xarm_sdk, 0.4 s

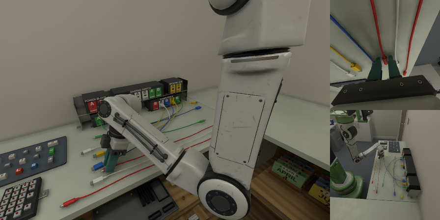R 601 230 18, 0 42 -91, -100 0 0, 21. Base. Camera 167 245 419, 78 -44 -45, -51 -86 -3
arm.set_servo_cartesian([601.3, 229.7, 18.3, 179.9, 24.9, -89.9])
arm.set_gripper_position(193)
base.move(0.0, 0.0, 0.0)

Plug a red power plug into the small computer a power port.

arm.set_servo_cartesian([601.5, 229.7, 18.1, 180.0, 24.9, -89.8])
arm.set_gripper_position(0)
